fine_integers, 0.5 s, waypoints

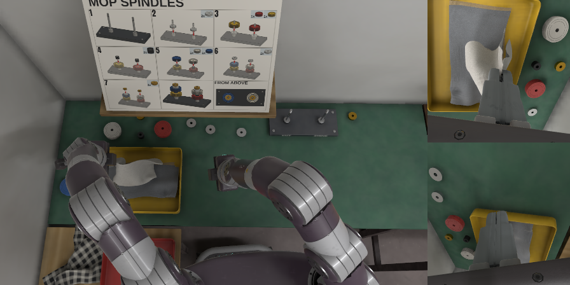R 392 75 169, 26 23 -94, -96 -4 -28, 0. L 441 392 192, 19 -2 -98, 98 -8 19, 2. Base. Camera 105 100 1287, 32 -2 -95, -8 -100 -1
39158,7512,16914,-20402,18949,-537,0,44056,39192,19196,21994,20255,1830,219,0,0,0

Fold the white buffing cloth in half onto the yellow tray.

38724,7218,16686,-20353,18881,-478,476,43781,39263,19321,22103,20363,1627,406,4,0,0
